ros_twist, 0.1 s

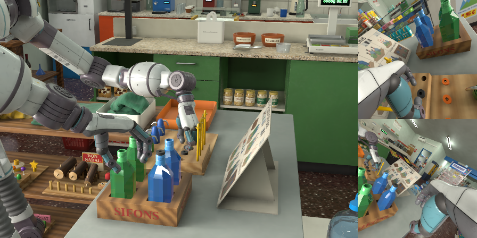R 480 -446 256, 30 10 -95, 89 32 32, 49, tips 22 23 153, 30 93 154, 6 93 154. L 673 94 75, -3 10 -99, -31 95 11, 21, tips 24 -29 133, 25 -87 135, 9 -54 92. Camera 538 -1571 743, 6 95 -32, 100 -6 1

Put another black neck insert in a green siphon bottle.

right_twist: {linear: {x: 0.000, y: 0.000, z: 0.000}, angular: {x: 0.00, y: 0.00, z: 0.00}}
right_gripper: {position: 0.050}
right_thumb: {thumb_x: 0.000, thumb_y: 0.000, thumb_z: 0.000}
right_index: {index_x: 0.000, index_y: 0.000, index_z: 0.000}
right_middle: {middle_x: 0.000, middle_y: 0.000, middle_z: 0.000}
left_twist: {linear: {x: -0.002, y: -0.005, z: -0.049}, angular: {x: 0.00, y: 0.00, z: 0.00}}
left_gripper: {position: 0.021}
left_thumb: {thumb_x: 0.000, thumb_y: 0.000, thumb_z: 0.000}
left_index: {index_x: 0.000, index_y: 0.000, index_z: 0.000}
left_middle: {middle_x: 0.000, middle_y: 0.000, middle_z: 0.000}
